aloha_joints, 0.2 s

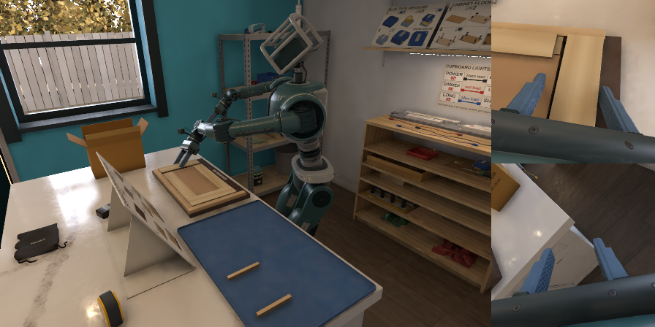R joints 85 98 -92 115 -95 35 25, 468 -431 130, 71 19 -67, 0 -96 -27, 54. L joints 80 -6 -99 62 -138 98 95, 584 11 48, 53 49 -69, 48 -84 -23, 73. Torso joints 444. Base. Camera 297 1361 626, -2 -92 -40, -100 3 -3
[1.403, -0.105, -1.721, 1.084, -2.401, 1.706, 1.658, 0.66, 1.480, 1.704, -1.608, 1.999, -1.661, 0.619, 0.437, 0.49, 0.444, 0.000, 0.000, 0.000]

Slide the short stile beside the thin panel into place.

[1.405, -0.067, -1.723, 1.144, -2.402, 1.721, 1.677, 0.66, 1.480, 1.704, -1.608, 1.999, -1.660, 0.618, 0.437, 0.49, 0.444, 0.000, 0.000, 0.000]
